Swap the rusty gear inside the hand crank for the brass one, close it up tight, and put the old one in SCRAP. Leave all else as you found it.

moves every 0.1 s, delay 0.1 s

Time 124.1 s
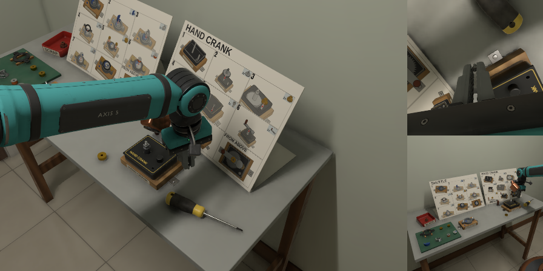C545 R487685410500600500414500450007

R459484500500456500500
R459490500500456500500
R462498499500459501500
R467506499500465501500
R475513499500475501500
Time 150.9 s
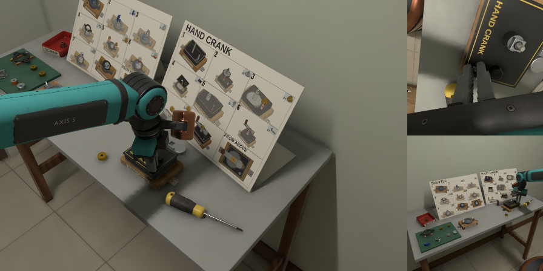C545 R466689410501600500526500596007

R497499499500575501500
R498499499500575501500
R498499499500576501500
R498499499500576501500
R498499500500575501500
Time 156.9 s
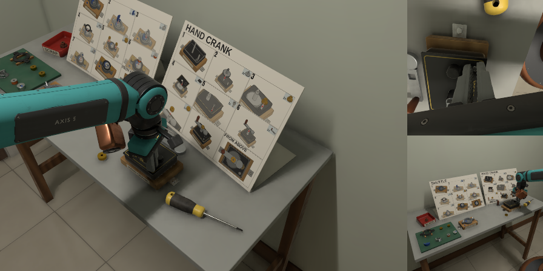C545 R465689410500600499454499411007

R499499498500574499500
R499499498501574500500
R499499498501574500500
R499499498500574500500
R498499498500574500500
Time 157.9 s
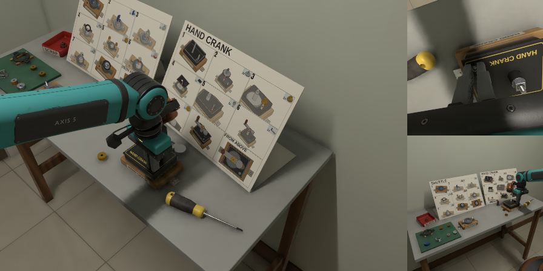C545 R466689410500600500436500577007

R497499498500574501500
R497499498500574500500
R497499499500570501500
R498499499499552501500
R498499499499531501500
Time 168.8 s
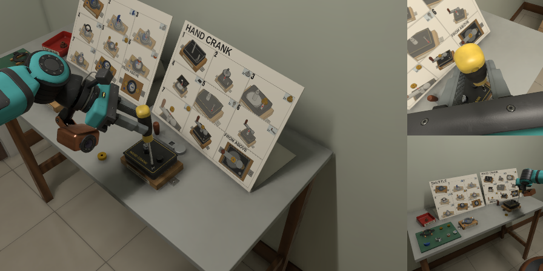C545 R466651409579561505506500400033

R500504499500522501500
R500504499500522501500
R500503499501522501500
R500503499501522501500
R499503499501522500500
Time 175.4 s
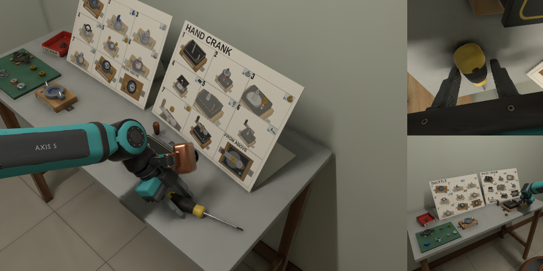C545 R487699388556581484544488589045

R499469503500496502500
R498465507499491504500
R496467515498481507500
R494472523497471509497
R493478529496463510500
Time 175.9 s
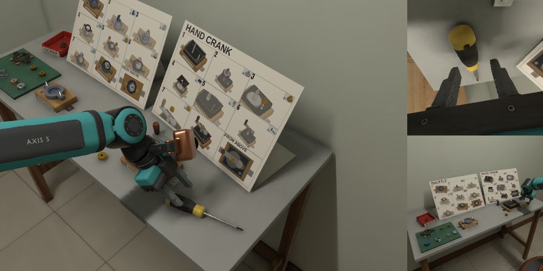C545 R486689390554583487537490592045

R492483532495459510500
R492486534495457509500
R491489534494456507500
R491491534494456506500
R491492534493455504497
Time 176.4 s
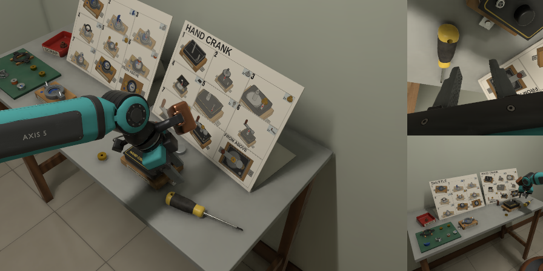C545 R484683402545589507486499599042

R491493533493455503500
R491494533492455502500
R491495532492456501500
R491496532491456500500
R491497531491456500500
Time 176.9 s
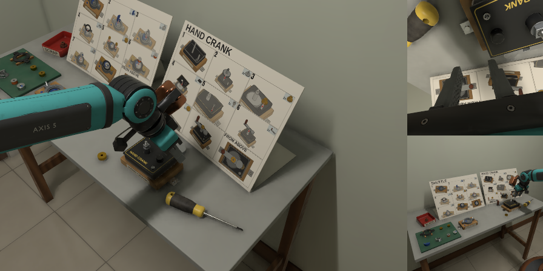C545 R480680415533592520433507574039

R491498530490456499497
R491498530490456499500
R491500529489456499500
R491500529488456500500
R492502528487457500500
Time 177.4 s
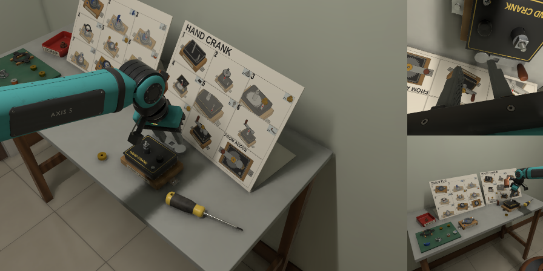C545 R477680427521595523404515523036

R492502527487457501500
R491503526487457502500
R492504525487457503500
R492507525486458503500
R492511524486460504500
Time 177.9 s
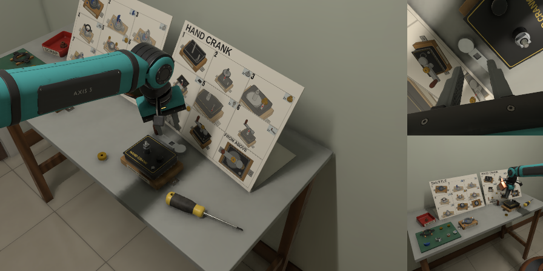C545 R474681437509599514408514464036

R493514521487464505500
R494517515491473504500
R497518508494483503500
R498513503
hold
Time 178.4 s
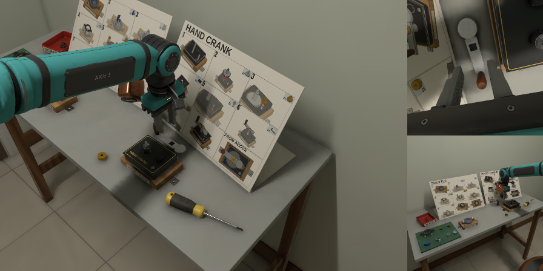C545 R472687445501600501432501427036

hold
hold
R499499499
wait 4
R500498498
hold
hold
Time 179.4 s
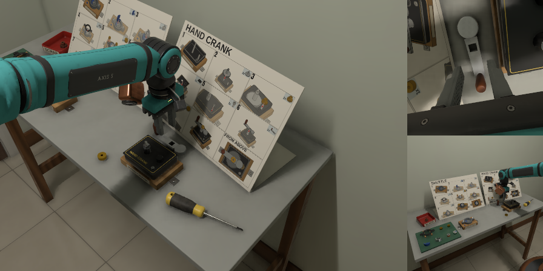C545 R472689445500600500434500425036

R500509498
R500520498
R500528498
R500529498
R500524499
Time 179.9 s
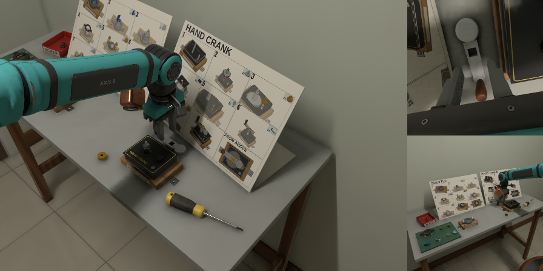C545 R472695445500600500434500425036

R500519499
R500512499
hold
hold
hold
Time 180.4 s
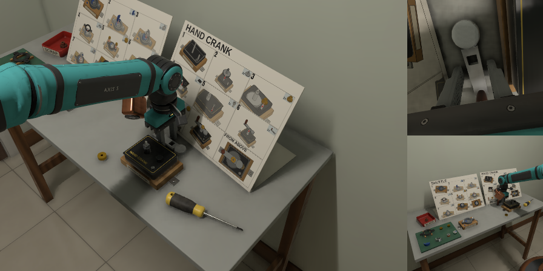C545 R472701445500600500434500425036

R499499499
hold
R499499499500500500464
hold
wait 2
R500497499
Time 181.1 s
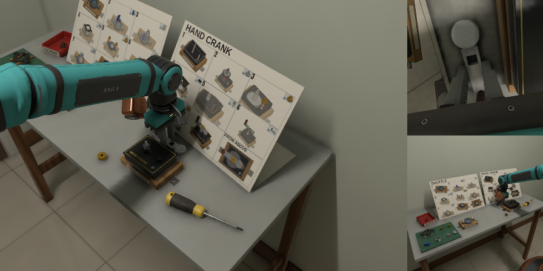C545 R472701445500600500434500425021

R500489499
R499477498
R497459496
R494444492
R488434485
R480432476
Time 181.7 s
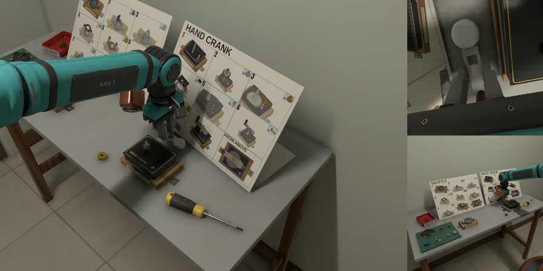C545 R471692444500600500434500425021

R471443464
R465459457500501500500
R467483459
R474502468
R484515480
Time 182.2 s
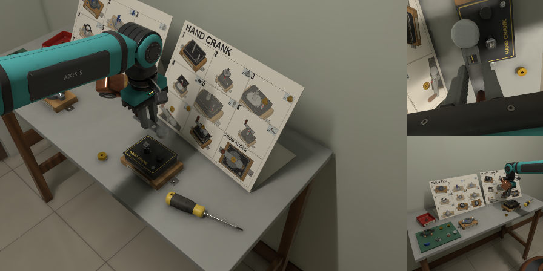C545 R461673432500600500433500425021

R492519490
R496519495
R498517498
R499512498
R499506499
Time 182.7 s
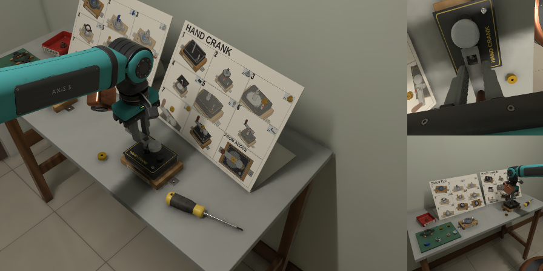C545 R457679427500600500433500426021

hold
hold
hold
R500499499500500505500
R501499500500499509500
R501499500500499511500
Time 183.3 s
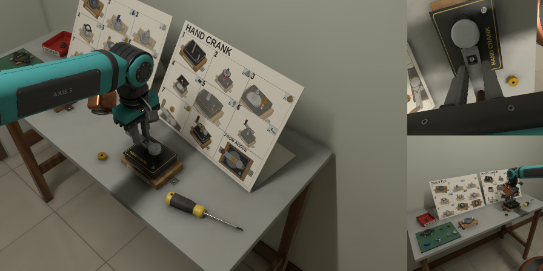C545 R457681427499600500433499426021

R501499500500499509500
R500500499499500506500
R499500499
R498500499
R497499499
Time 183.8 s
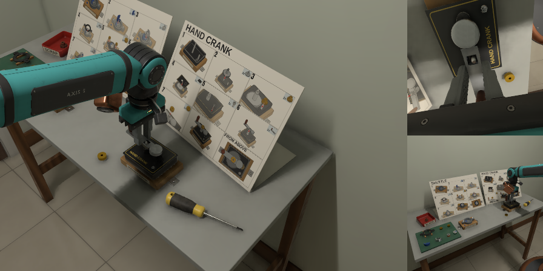C545 R458682427488599499434492425021

R497499499
R497499499
R497499499501500498500
R498499499501500496500
R498500499501500494500
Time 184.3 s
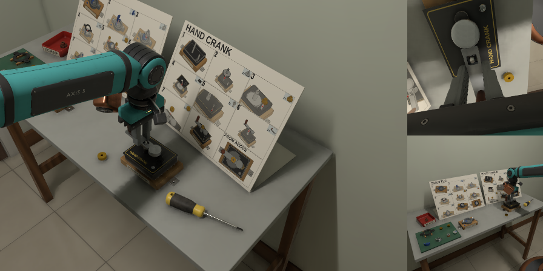C545 R457682427488599499434492425021

R499501499501500493500
R500501499500500492500
R500501499500500493500
hold
hold
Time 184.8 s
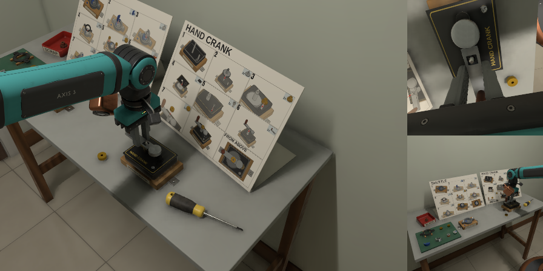C545 R457683427498600500434498425021

hold
R500498499
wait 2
R500500499
R500502499
R500503499
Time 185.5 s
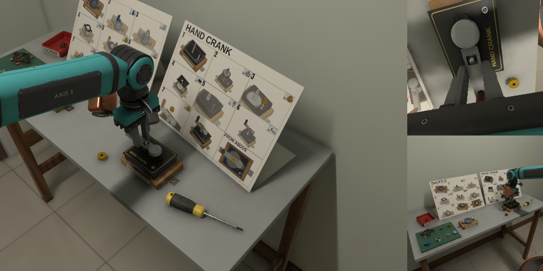C545 R457683427500600500434500425021

hold
R499501499
hold
hold
R499500499500500500515
hold
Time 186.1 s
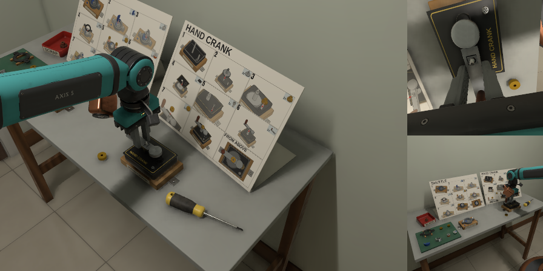C545 R457684427500600500434500425021

hold
hold
R500494499
R500485499
R499474499
R497466500
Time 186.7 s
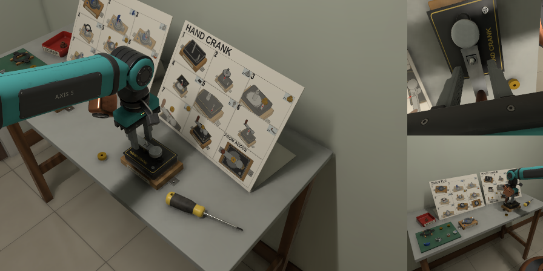C545 R457683427500600500434500425036

R488462500500498500500
R473460502500494500500
R455469503500490500500
R440484504500486500500
R435507504500485500500
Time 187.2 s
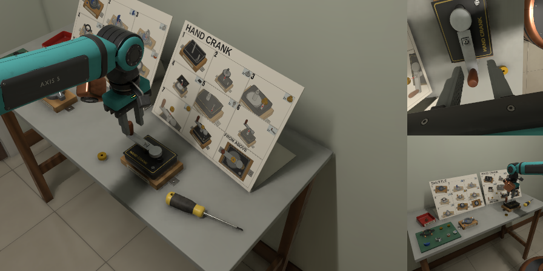C545 R451670428500600500438500422036

R438530503500485500500
R450545503501488500500
R466553501501492501500
R480548500
R490538499500498501500
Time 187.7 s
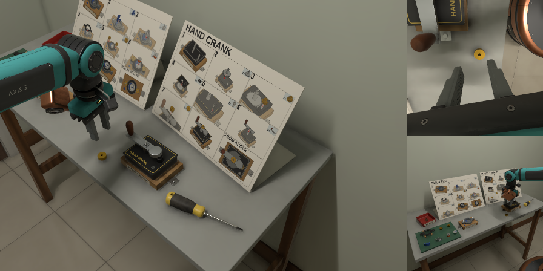C545 R430680429501600500452500412036

R495525500
R498514499
hold
hold
hold
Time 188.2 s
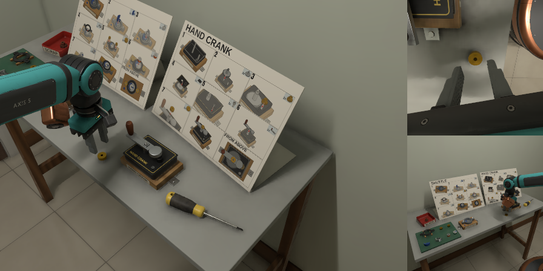C545 R427690430500600500454500411036

hold
R499508499
R500516499
R500522498
R500521499
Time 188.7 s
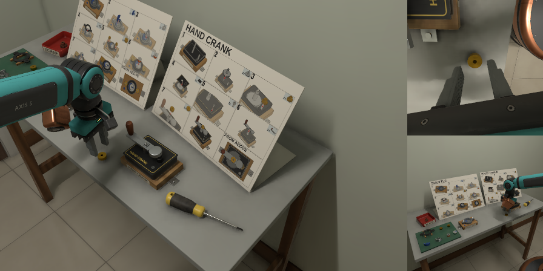C545 R427694429500600500454500411036

R500519499
R499515499
R499510499
hold
hold
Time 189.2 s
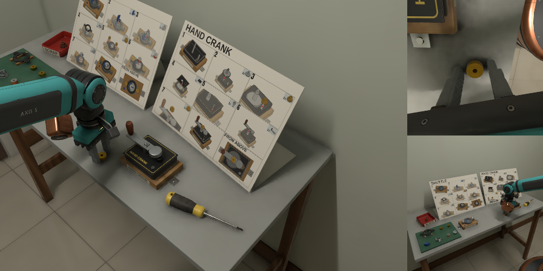C545 R427700429500600500454500411036

hold
R500499499
hold
R500499499500500500464
hold
hold
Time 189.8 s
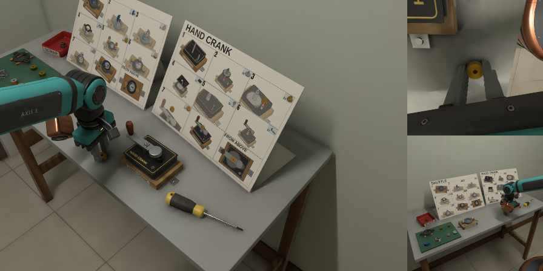C545 R428701429500600500454500411022

hold
R500497499
R500487498
R502474497501500499500
R509457490503500498500
R520444482505500497500
R535439475506500496500
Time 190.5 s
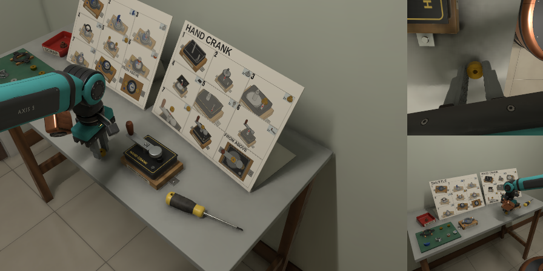C545 R428695429501600500454501411022

R549440472505500496500
R563450481502500498500
R570462492498500500500
R565482505495500502500
R552499511494500503500
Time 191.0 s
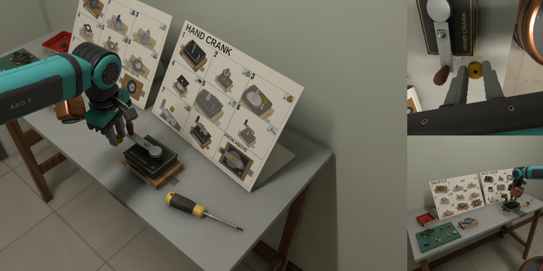C545 R447674421503600506454507411022

R533512510495500502500
R517516506
R507513502
hold
hold
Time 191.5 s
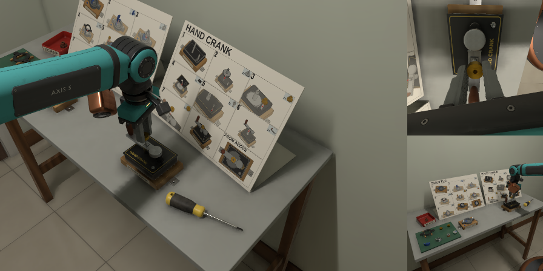C545 R460676424500600500454500411022

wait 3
R499499499
hold
R499500499
R500500499499501500500
R500503499
R500505499
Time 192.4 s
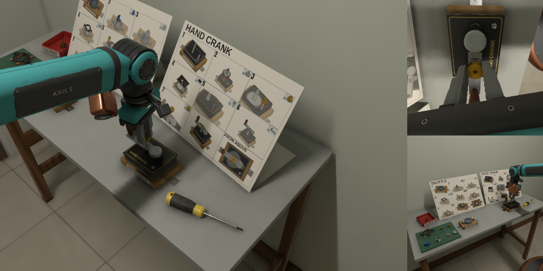C545 R460678424500600500454500411022

R499507499500500500500
R499507499
hold
hold
hold
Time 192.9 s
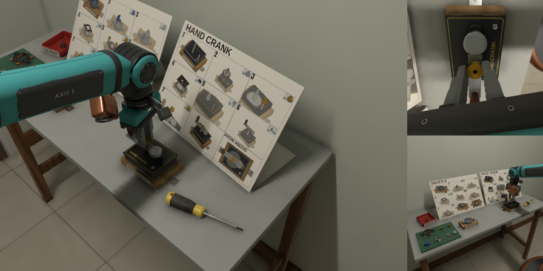C545 R461680424500600500453500412022

R499500499500522500500
R499500499500543500500
R499500499500562500500
R499500499500569500500
R499500499500572500500
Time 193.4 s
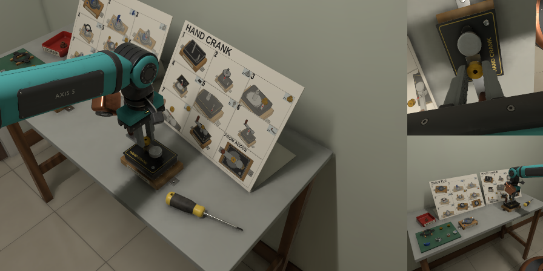C545 R461680424500600499427500432022

R499500499500573500500
R500500499500574500500
R500500499500574499500
R500500499500574499500
R500500499500574499500
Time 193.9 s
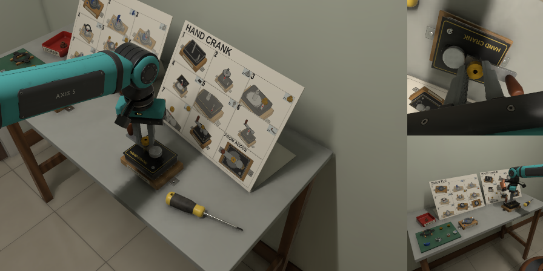C545 R460680424499600500402500521022

R500500499500574499500
R500500499500574499500
R500500499500573499500
R500500499499573499500
R500500499499574499500
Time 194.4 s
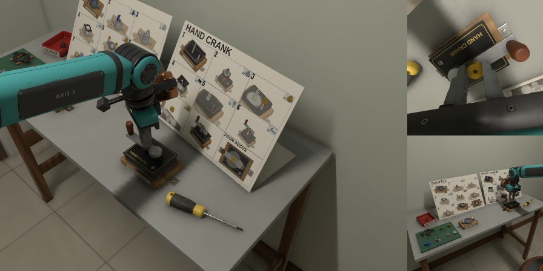C545 R460680424499600500463500593022

R500500499499574499500
R500500499499574499500
R500500499499574499500
R500500498499574500500
R500500498499574500500
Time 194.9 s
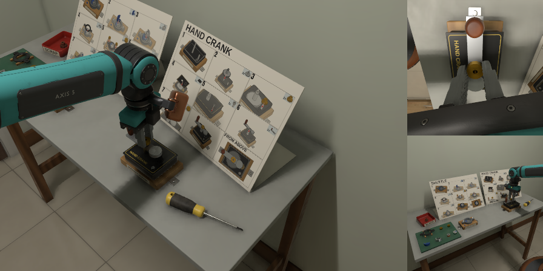C545 R460680425500600500556500583022

R500500498499574500500
R500500498499573500500
R500500498499573500500
R500500498499570500500
R500500498499552500500
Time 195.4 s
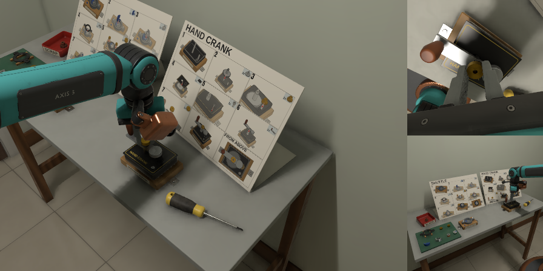C545 R460680425500600500600500500022

R500500498499531500500
hold
hold
hold
hold
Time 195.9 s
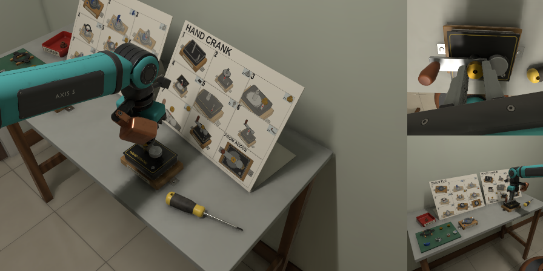C545 R460680425500600500590500456022

R499500498500501500513
hold
hold
hold
R500498500500496500500
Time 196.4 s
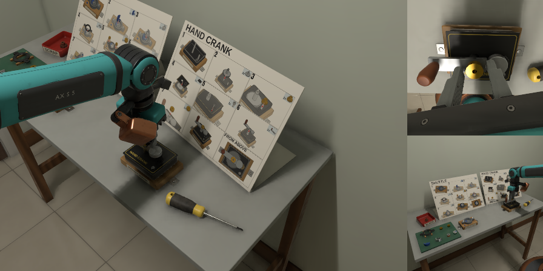C545 R460681424500600500589500455035

R500498500500478500500
R500499499500457500500
R499499499500440500500
R499499499500431500500
R499499499500428500500
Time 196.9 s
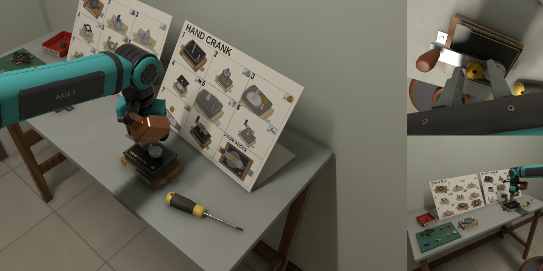C545 R461681424500600500600500497035

R500499499500427500500
R500499499500427500500
R499498499500427500500
R499498499501426500500
R499498499501426500500
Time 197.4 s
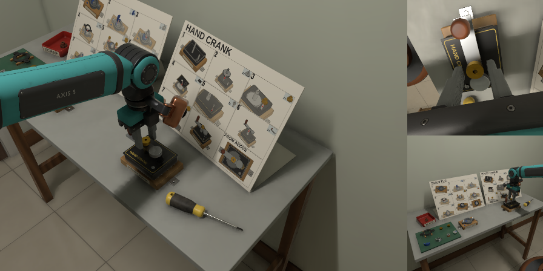C545 R460681424500600499559501581035

R500499499501426500500
R500499499500427500500
R500499499500427500500
R499499499500427501500
R499499499500427501500
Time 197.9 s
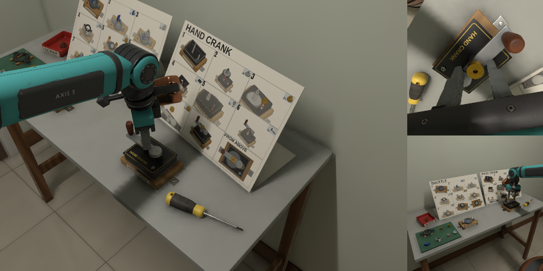C545 R461681424500600499465501594035

R499499499500427501500
R500499499501426501500
R500499499501426501500
R500499499501426500500
R499499499500427500500
